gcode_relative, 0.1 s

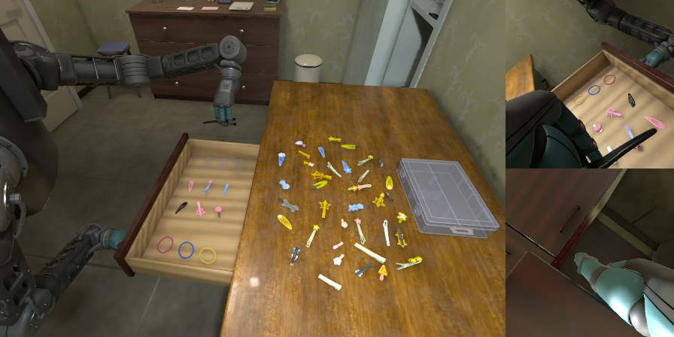R 184 -87 648, 57 -41 71, 57 -42 -70, 0, tips 65 95 80, 24 79 104, 5 82 111, -13 76 105. L 543 107 844, 0 0 -100, 64 77 0, 7, tips 16 -33 124, 22 -55 126, 5 -55 125, -12 -50 122. Base. Camera 297 -628 1355, 31 65 -69, 90 -44 -2

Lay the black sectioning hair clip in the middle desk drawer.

T1 G91 G1 X-3.2 Y0.9 Z-11.3 A0.6 B1.2 C0.0 S0.0
T2 G91 G1 X-7.3 Y-7.7 Z-14.8 A0.0 B0.0 C0.0 S0.0
